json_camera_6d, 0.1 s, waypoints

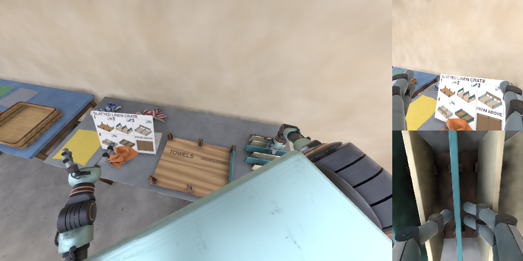R 514 138 920, 0 58 82, 19 -80 57, 18, tips 0 -18 145, 12 17 147, -12 17 147. L -420 75 520, -32 -75 58, 94 -16 32, 126, tips 0 75 145, 12 -74 147, -12 -74 147. Base. Head -25 55. Camera 903, 0 -57 -82
{"right": {"position": [0.514, 0.138, 0.920], "rotation": [-0.981, -0.155, 0.113, 0.192, -0.801, 0.567], "gripper": 0.018, "thumb": [0.000, -0.018, 0.145], "index": [0.012, 0.017, 0.147], "middle": [-0.012, 0.017, 0.147]}, "left": {"position": [-0.420, 0.075, 0.520], "rotation": [0.144, -0.645, -0.751, 0.935, -0.159, 0.316], "gripper": 0.126, "thumb": [0.000, 0.075, 0.145], "index": [0.012, -0.074, 0.147], "middle": [-0.012, -0.074, 0.147]}, "base": [0.000, 0.000, 0.000], "head": [-0.437, 0.958]}

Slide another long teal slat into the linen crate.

{"right": {"position": [0.514, 0.137, 0.919], "rotation": [-0.981, -0.155, 0.113, 0.192, -0.801, 0.566], "gripper": 0.005, "thumb": [0.000, -0.011, 0.145], "index": [0.012, 0.010, 0.147], "middle": [-0.012, 0.010, 0.147]}, "left": {"position": [-0.421, 0.075, 0.520], "rotation": [0.138, -0.652, -0.745, 0.935, -0.162, 0.315], "gripper": 0.126, "thumb": [0.000, 0.075, 0.145], "index": [0.012, -0.074, 0.147], "middle": [-0.012, -0.074, 0.147]}, "base": [0.000, -0.001, 0.000], "head": [-0.434, 0.958]}
